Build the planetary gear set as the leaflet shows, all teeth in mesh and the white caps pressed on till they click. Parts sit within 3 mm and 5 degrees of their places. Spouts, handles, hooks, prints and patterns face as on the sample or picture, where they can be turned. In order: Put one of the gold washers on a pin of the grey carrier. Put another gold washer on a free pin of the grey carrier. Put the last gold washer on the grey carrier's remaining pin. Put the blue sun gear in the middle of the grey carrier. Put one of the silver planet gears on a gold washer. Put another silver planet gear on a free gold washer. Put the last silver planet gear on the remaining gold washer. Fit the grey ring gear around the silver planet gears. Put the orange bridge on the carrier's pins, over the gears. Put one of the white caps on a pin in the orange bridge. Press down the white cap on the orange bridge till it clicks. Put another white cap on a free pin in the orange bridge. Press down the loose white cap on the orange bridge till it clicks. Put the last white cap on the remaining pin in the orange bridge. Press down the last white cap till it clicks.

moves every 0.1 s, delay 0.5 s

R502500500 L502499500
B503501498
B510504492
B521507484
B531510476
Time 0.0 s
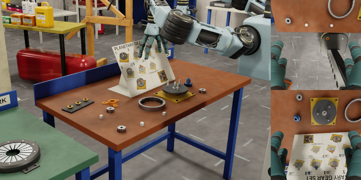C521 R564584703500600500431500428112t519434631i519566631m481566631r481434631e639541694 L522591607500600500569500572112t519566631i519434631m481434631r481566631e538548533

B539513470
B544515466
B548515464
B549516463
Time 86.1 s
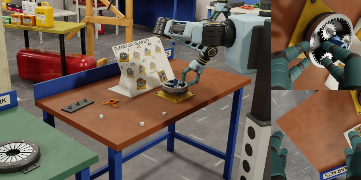C521 R625584740500600500404500472112t519434631i519566631m481566631r481434631e686541694 L574652686454588513416452524021t519519631i519482631m481482631r481519632e536572650

L457479487500497494500r500507500
L447490484500497493500m500497500
L443499482499496493500
L442503482499496493500
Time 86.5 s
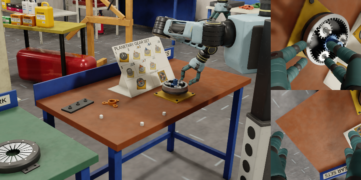C521 R625584740500600500404500472112t519434631i519566631m481566631r481434631e686541694 L572647686455589512414454523049t519534631i519468632m481468631r481532631e534569647

L442506483499496492500
L442508483499496492500
L443510483499496492500
L443511483499496492500
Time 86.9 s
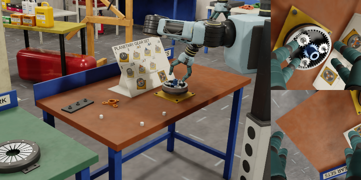C521 R625584740500600500404500472112t519434631i519566631m481566631r481434631e686541694 L555642681463592511410462520062t519539631i519461631m481461631r481538631e520566627

L443511484499496491500
L443511484499496491500
L444511484499496492500
L444512483498496492500
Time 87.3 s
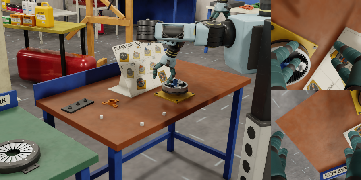C521 R625584740500600500404500472112t519434631i519566631m481566631r481434631e686541694 L533645675473596508405472516062t519539631i519461631m481461631r481539631e515568606

L443511483498497493500
L443512483499497493500
L444513484499497494500
Re497501500 L445514484499497495500e499500519
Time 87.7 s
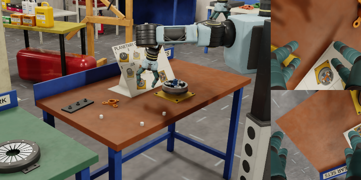C521 R625584740500600500404500472112t519434631i519566631m481566631r481434631e686541694 L509650668486599504402486511062t519539631i519461631m481461631r481539631e515570594

L449516486499498496500
L455517488499499498500
L470518491
L485517495
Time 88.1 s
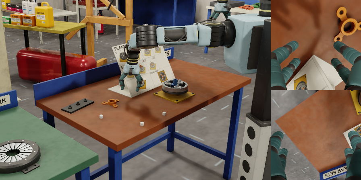C521 R625584740500600500404500472112t519434631i519566631m481566631r481434631e686541694 L491655663495600502400495507062t519539631i519461631m481461631r481539631e515570594

L496511498500500501500
hold
hold
hold
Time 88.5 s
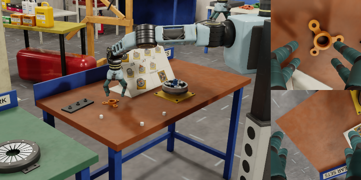C521 R625584740500600500404500472112t519434631i519566631m481566631r481434631e686541694 L473662658500600500400500505062t519539631i519461631m481461631r481539631e515572602

hold
hold
hold
L502498500
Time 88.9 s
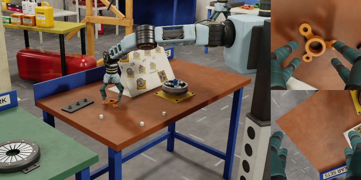C521 R625584740500600500404500472112t519434631i519566631m481566631r481434631e686541694 L472665658500600500400500505062t519539631i519461631m481461631r481539631e515573604

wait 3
L502504497t500488500i500512500m500512500r500488500
L502509495
L501512495t500488500i500512500m500512500r500488500
L501512497t500488500i500513500m500512500r500487500
L501508499500500500500t500489500i500512500m500512500r500488500
Lt500496499i500507498m500507498r500493498
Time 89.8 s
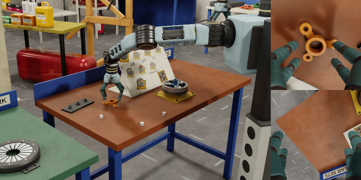C521 R625584740500600500404500472112t519434631i519566631m481566631r481434631e686541694 L472665658499600500400499505057t519536631i519463631m481463631r481537631e515573604

Lt500492497i500514495m500513495r500486495
Lt500486494i500522490m500522491r500478490
L502499499t500485494i500523490m500522491r500477490
Lt499491497i500515494m500514495r500485494
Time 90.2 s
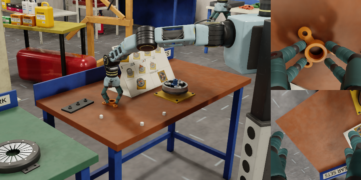C521 R625584740500600500404500472112t519434631i519566631m481566631r481434631e686541694 L472669657500600500400500505026t519520632i519478632m481478632r481521632e515575606

hold
hold
L503488500
L507477501
